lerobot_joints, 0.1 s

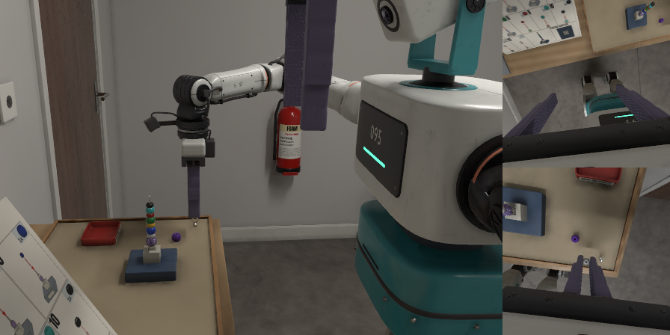R joints 109 62 -108 109 -82 86 -139, 430 -308 67, 0 0 -100, 7 -100 0, 14. L joints 155 33 -102 101 -32 104 -111, 277 126 371, 0 0 -100, 0 -100 0, 128. Torso joints 350. Base. Camera 361 628 453, -5 -95 -29, -100 5 2
{"right_j1.pos": 109.1, "right_j2.pos": 62.0, "right_j3.pos": -107.7, "right_j4.pos": 108.8, "right_j5.pos": -81.9, "right_j6.pos": 86.5, "right_j7.pos": -138.9, "right_grip.pos": 11, "left_j1.pos": 155.4, "left_j2.pos": 32.6, "left_j3.pos": -102.3, "left_j4.pos": 100.5, "left_j5.pos": -31.7, "left_j6.pos": 104.0, "left_j7.pos": -110.6, "left_grip.pos": 100, "t1.pos": 349.9, "forward.pos": 0.0, "left.pos": 0.0, "turn_left.pos": 0.0}

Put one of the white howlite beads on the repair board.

{"right_j1.pos": 105.3, "right_j2.pos": 62.7, "right_j3.pos": -109.0, "right_j4.pos": 109.4, "right_j5.pos": -85.3, "right_j6.pos": 82.7, "right_j7.pos": -138.9, "right_grip.pos": 8, "left_j1.pos": 155.4, "left_j2.pos": 32.6, "left_j3.pos": -102.3, "left_j4.pos": 100.6, "left_j5.pos": -31.7, "left_j6.pos": 104.0, "left_j7.pos": -110.6, "left_grip.pos": 100, "t1.pos": 350.0, "forward.pos": -0.2, "left.pos": 0.0, "turn_left.pos": 0.0}
